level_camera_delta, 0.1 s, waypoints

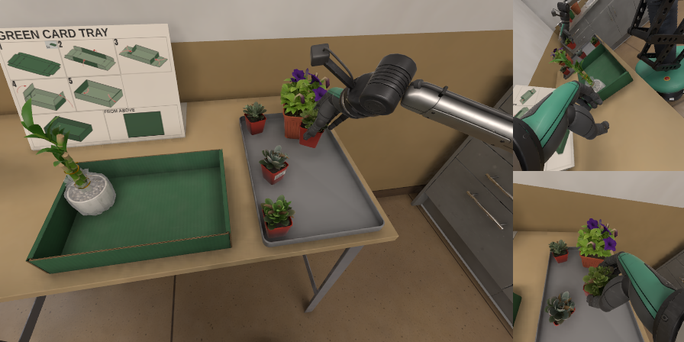R 132 337 445, -39 91 14, 34 0 94, 45, tips 16 16 124, 21 77 125, 4 76 126, -12 75 121, -27 72 109. L -537 320 253, 7 100 1, -99 7 -15, 37, tips 15 -21 124, 21 -73 126, 4 -73 125, -12 -73 121, -27 -75 109. Base. Head -10 40. Camera 1283, 2 74 67, 100 -2 0

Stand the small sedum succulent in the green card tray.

R450456451500437501485t500518497i500490499m500495499r500498500l500500500 L500500500500500501500t500500500i500501500m500499501r500500500l500500500 B500501500 E504500
